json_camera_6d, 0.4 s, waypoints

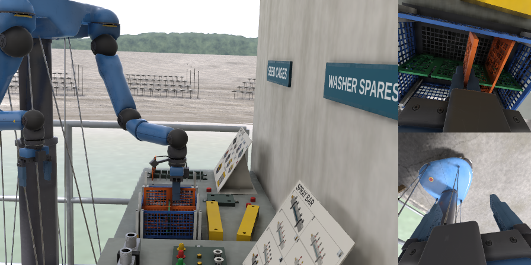R -605 175 1572, -4 98 17, -55 12 -83, 94. L -87 242 1606, -4 98 18, 5 18 -98, 8. Base. Camera 1459, 4 -98 -17
{"right": {"position": [-0.605, 0.175, 1.572], "rotation": [0.834, 0.124, -0.538, -0.551, 0.125, -0.825], "gripper": 0.094}, "left": {"position": [-0.087, 0.242, 1.606], "rotation": [0.998, 0.028, 0.054, 0.048, 0.182, -0.982], "gripper": 0.008}, "base": [0.000, 0.000, 0.000]}

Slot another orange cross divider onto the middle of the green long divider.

{"right": {"position": [-0.604, 0.175, 1.572], "rotation": [0.834, 0.124, -0.538, -0.551, 0.125, -0.825], "gripper": 0.094}, "left": {"position": [-0.089, 0.288, 1.615], "rotation": [0.998, 0.026, 0.053, 0.048, 0.179, -0.983], "gripper": 0.000}, "base": [0.000, 0.000, 0.000]}
